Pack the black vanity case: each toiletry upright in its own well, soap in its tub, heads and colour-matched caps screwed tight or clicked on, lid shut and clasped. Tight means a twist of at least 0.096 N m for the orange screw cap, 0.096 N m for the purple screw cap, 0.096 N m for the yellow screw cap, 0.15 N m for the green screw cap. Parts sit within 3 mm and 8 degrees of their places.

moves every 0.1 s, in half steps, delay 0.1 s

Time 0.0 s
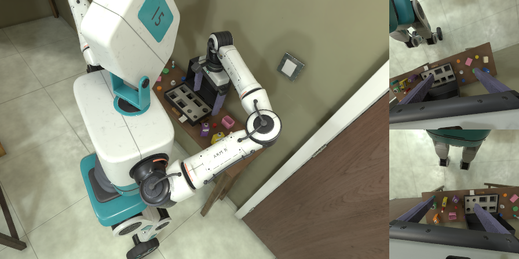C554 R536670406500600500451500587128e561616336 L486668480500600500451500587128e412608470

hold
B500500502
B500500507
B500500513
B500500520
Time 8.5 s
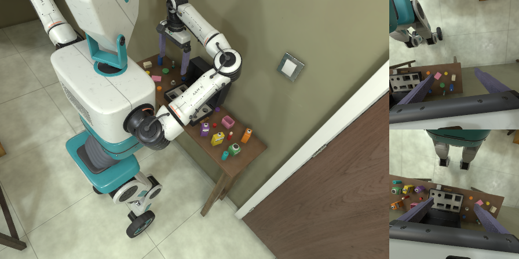C554 R501670456500600500431500572128e543616395 L434668515500600500431500572128e365608487

hold
hold
R500504500 L500504500
R500518500e500518500 L500518500e500518500
R500534500e500536500 L500534500e500536500
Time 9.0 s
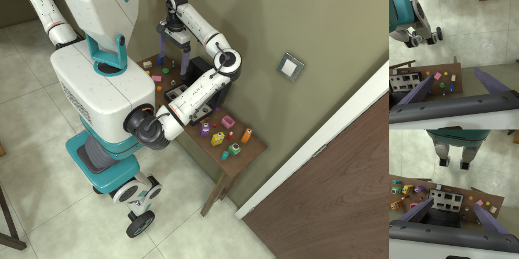C554 R501671456500600500431500572128e543616395 L434668515500600500431500572128e365609487

R500546500e500544500 L500546500e500544500
R500548500e502544501 L500548500e499544502
R500544500e502542501 L500544500e499542502
R500532500e498536499 L500534500e501536498
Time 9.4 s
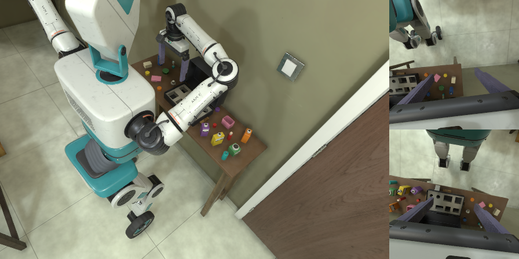C554 R501680456500600500431500572128e544625395 L434677515500600500431500572128e364618487

R500518500e496524499 L500518500e503524497
R500504500
hold
hold
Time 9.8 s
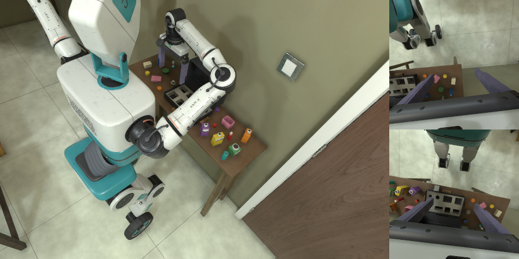C554 R501684456500600500431500572128e543630395 L434682515500600500431500572128e365623487

hold
R512508494500500500460
R529516487500500500460
R550528479500500500460
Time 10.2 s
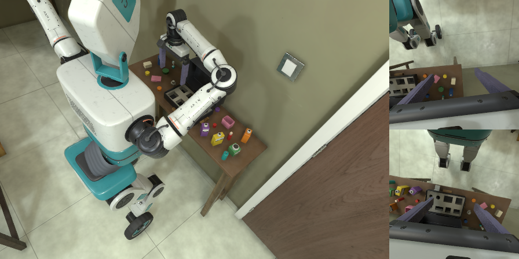C554 R503686455500600500431500572128e544630394 L434682515500600500431500572128e365623487

R568538473500502500460
R579544466500502500471
R584546463500502500500
R586548464
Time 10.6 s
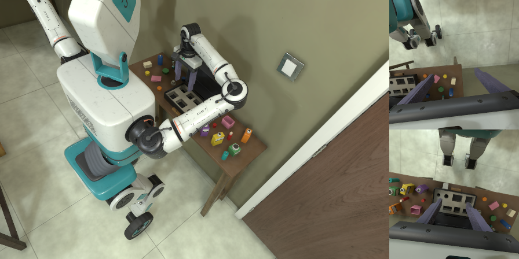C554 R518694449500600500431500573076e553636385 L434682515500600500431500572128e365623487

R586548464498502499500e535528441
R586548464e529526441
R587546465500502500500e525530443
R588548471500504500500
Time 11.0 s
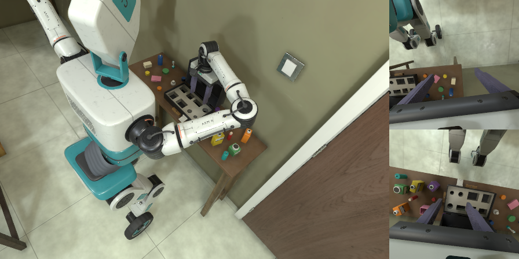C554 R537705441500600500432500574076e562643372 L434682515500600500431500572128e365623487

R588548474
R589548479
R591548486498502499500
R593548493
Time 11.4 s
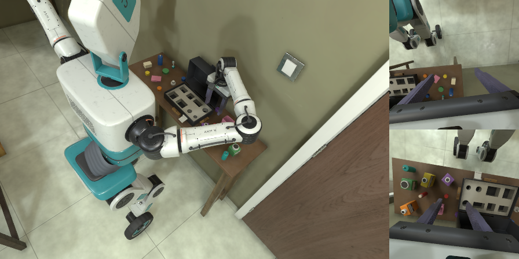C554 R557716436499600500434500575076e566651362 L434682515500600500431500572128e365623487

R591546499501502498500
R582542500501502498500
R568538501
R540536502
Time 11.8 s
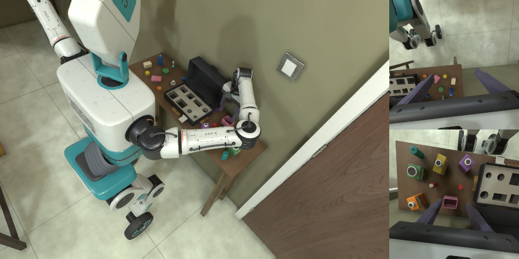C554 R576725435499600500435500576076e567657360 L434682515500600500431500572128e365623487

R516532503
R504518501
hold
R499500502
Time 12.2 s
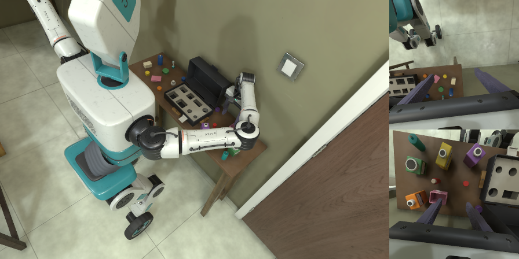C554 R580731435500600500435500576076e567660361 L434682515500600500431500572128e365623487

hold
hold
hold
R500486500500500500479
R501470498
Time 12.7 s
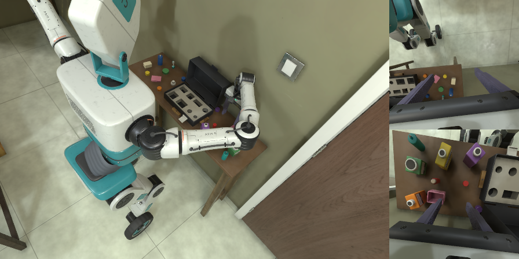C554 R580731435500600500435500576076e567660361 L434682515500600500431500572128e365623487

R510454488
R519446474500502500500e499472479
R526456462500508500500
R530474457500518500500
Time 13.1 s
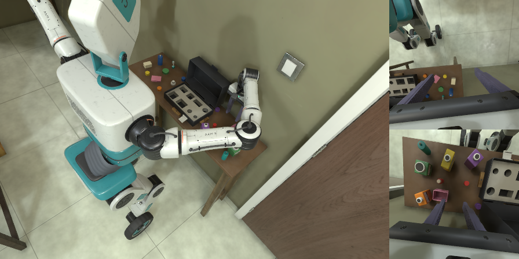C554 R582722433500600500435500576055e567656359 L434682515500600500431500572128e365623487

R524490468499546502500
R513498484499572502500
R506500492498582499500
R505502494498584499500
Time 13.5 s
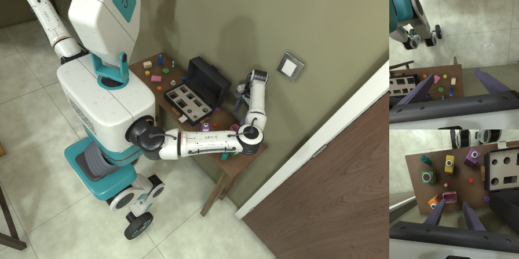C554 R587718426499600500464500593055e567655353 L434682515500600500431500572128e365623487

R505504494500584500500
R505504494500584500500e499494494
R505504494500584500500e499492494
R505506494500582500500e499496494
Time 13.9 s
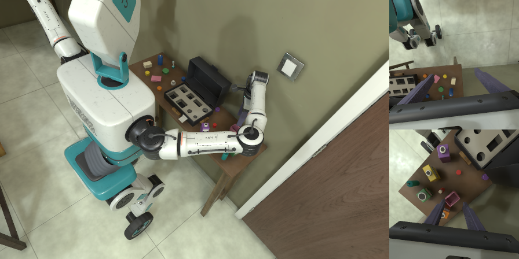C554 R588719425500600500519500598055e567654352 L434682515500600500431500572128e365623487

R503514493500574500500
R505520494500562500500
R504528495500536500500
R500530497
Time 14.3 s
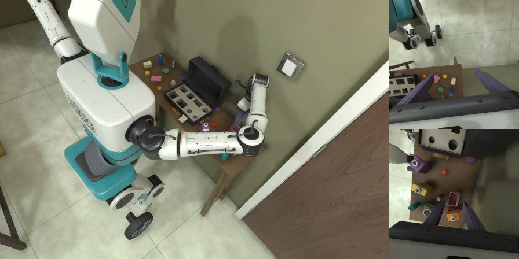C554 R589722423500600500574500567055e567654351 L434682515500600500431500572128e365623487

R500518500
hold
R500500500
hold
hold
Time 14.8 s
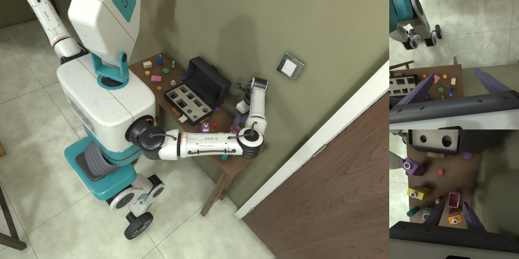C554 R589726423500600500577500563055e568656351 L434682515500600500431500572128e365623487

R498510499
R498522496500502500500
R498538496
R498546499
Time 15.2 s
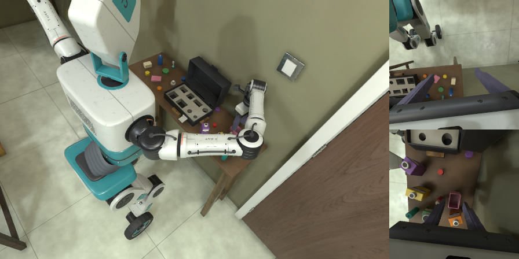C554 R589729422500600500578500563055e568657350 L434682515500600500431500572128e365623487

R500542500
R502528501
R500514500
R500504500
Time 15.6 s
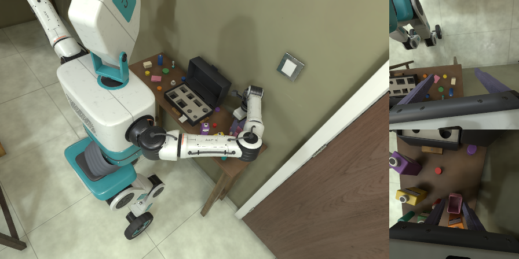C554 R589737422500600500578500563055e568660351 L434682515500600500431500572128e365623487

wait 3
R500500500500500500460
R500500500500500500460
R500500500500500500460
hold
R500500500500500500460
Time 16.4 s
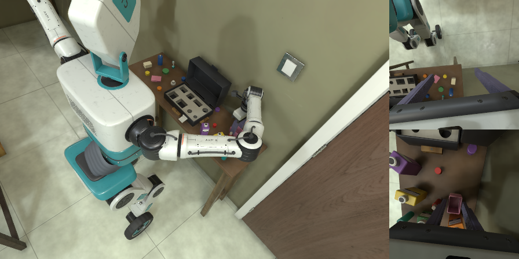C554 R589737422500600500578500563040e568661351 L434682515500600500431500572128e365623487

R500500500500500500490
R500500500500500500490
R500500500500500500490
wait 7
R500484500
R497466500
R488444506
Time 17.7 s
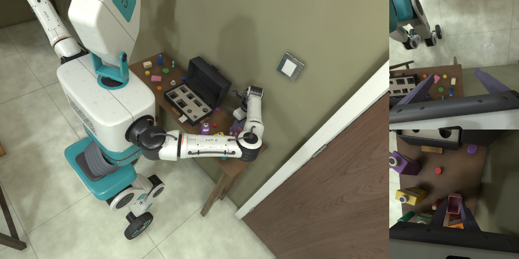C554 R589736422500600500578500563039e568660350 L434682515500600500431500572128e365623487

R473434514
R448448530e496470515
R423472541
R411490546500498500500
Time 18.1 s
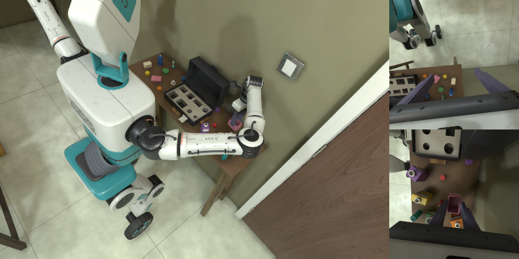C554 R582724426500600500578500563039e567655352 L434682515500600500431500572128e365623487

R408498549
R407502551
R406502550
R406502550500498500500
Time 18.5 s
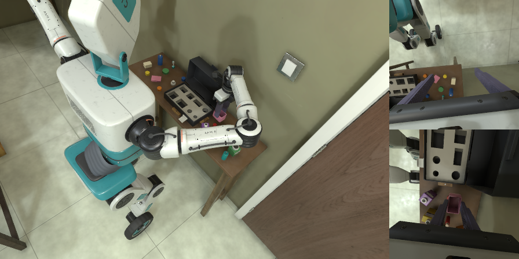C554 R562723436500600500577500563039e566653361 L434682515500600500431500572128e365623487

R407502551e484488561
R407500551502498501500e478484565
R408500549502498501500e476490565
R407502548
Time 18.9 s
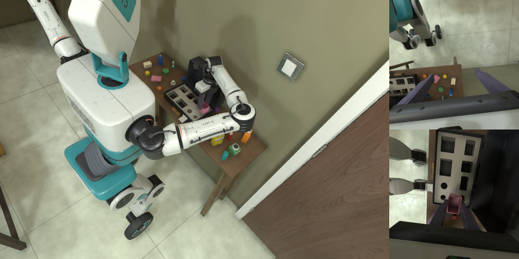C554 R541723447501600500577499564039e563650375 L434682515500600500431500572128e365623487

R410502548502498501500
R422504542
R439506533
R466514519
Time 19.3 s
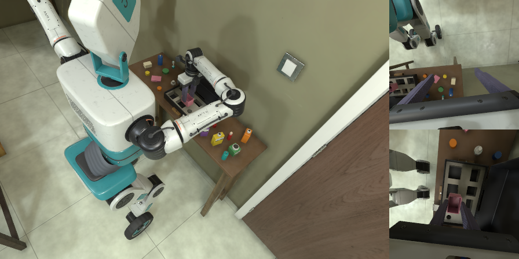C554 R522724457501600500576499565039e556650390 L434682515500600500431500572128e365623487

R487522507
R497518500
hold
hold
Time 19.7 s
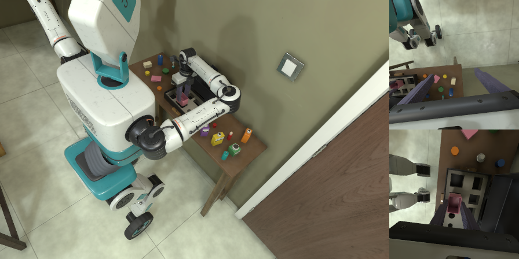C554 R517727460500600501576499565039e553652394 L434682515500600500431500572128e365623487

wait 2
R502502501
R502506501
R500510500
R500512500499498502500
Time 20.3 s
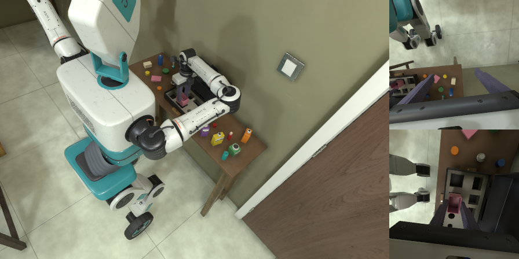C554 R517728460500600501576499565039e554652394 L434682515500600500431500572128e365623487

R501512498
R501512498500500500500
R500512500
R500510500
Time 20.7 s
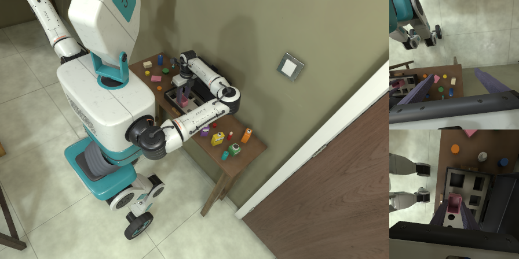C554 R518730460500600500575500566039e554654394 L434682515500600500431500572128e365623487

R500510500
R500512500
R500512500
R499510502
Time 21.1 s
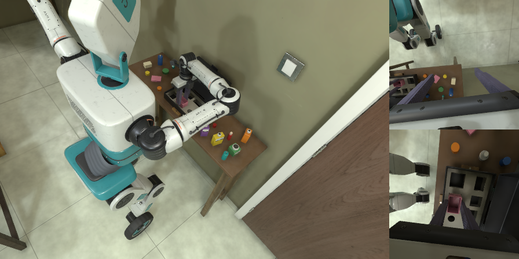C554 R518733460500600500575500566039e554655394 L434682515500600500431500572128e365623487

R500510500
R500512500
R500512500
R500510500
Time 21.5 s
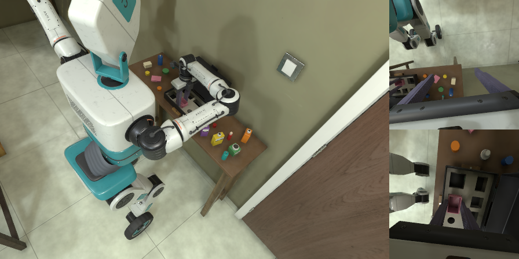C554 R518735460500600500575500566039e554656395 L434682515500600500431500572128e365623487

hold
hold
R500500500
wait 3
R500500500500500500510
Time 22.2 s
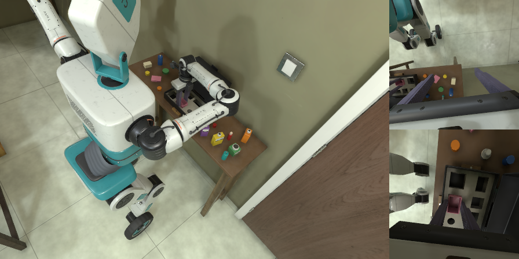C554 R518736460500600500575500566039e554657395 L434682515500600500431500572128e365623487

R500500500500500500506
hold
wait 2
R500494500
R500484500
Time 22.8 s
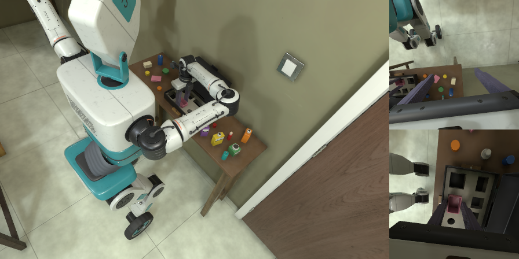C554 R518736460500600500575500566045e554657395 L434682515500600500431500572128e365623487

R500476500
R500472500
R500478500
hold
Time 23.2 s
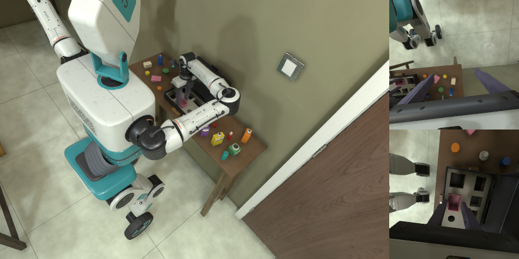C554 R517732460500600500575500566045e554654394 L434682515500600500431500572128e365623487

hold
R501500498500500500527
R509498489
R518494478498502499500
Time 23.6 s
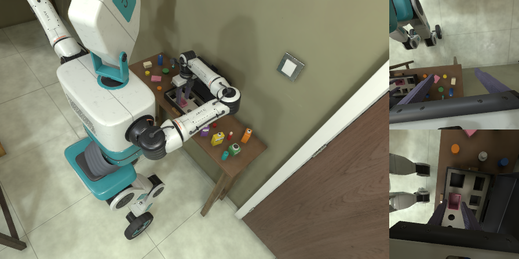C554 R518730459500600500575500566045e554654394 L434682515500600500431500572128e365623487

R533490460498504499500
R547486445498506499500
R557482433498508499500
R559482427497510500500
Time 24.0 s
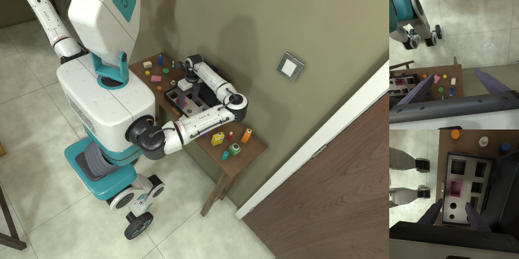C554 R526728450501600500578499563072e559652385 L434682515500600500431500572128e365623487

R560482425497510500500
R562480427497512497500
R560480425497512497500e513488420
R560482425496512499500e509490419
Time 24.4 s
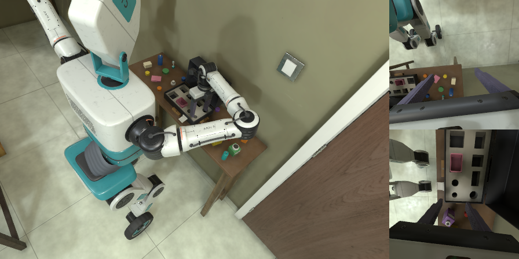C554 R540723433502600499583499556072e565651366 L434682515500600500431500572128e365623487

R562480427496512499500
R562480427496510499500
R559482427496508499500
R557484430497508497500
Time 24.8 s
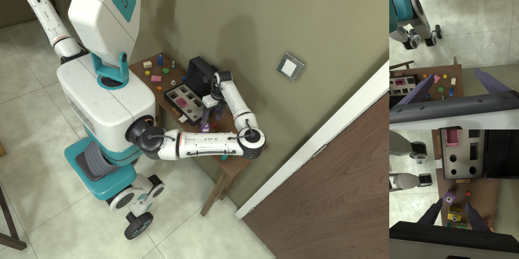C554 R553719417502600497587500549072e567650347 L434682515500600500431500572128e365623487

R545488444498506499500
R533496460498504499500
R520510478
R508520491
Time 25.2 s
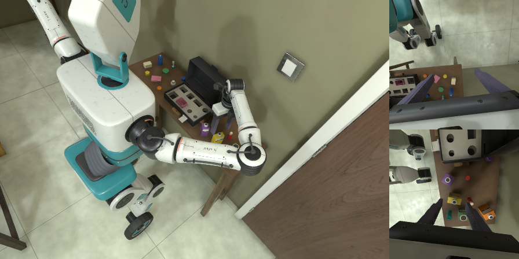C554 R562717406502600496589500546072e565652334 L434682515500600500431500572128e365623487

R501516498
hold
hold
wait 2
R500510500500504500500
